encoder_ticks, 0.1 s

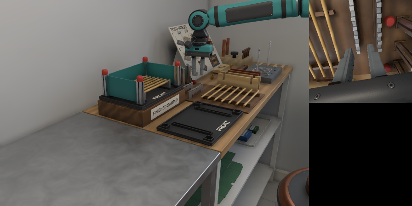R joints -26 5 95 0 80 98, 640 284 102, 0 -1 -100, 95 32 0, 24. Base. Camera -117 1295 439, 67 -65 -36, -70 -71 -1
1750,2103,3130,2044,2959,3162,24,0,0,2048

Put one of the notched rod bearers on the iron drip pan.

1736,2105,3149,2049,2933,3245,24,0,0,2048
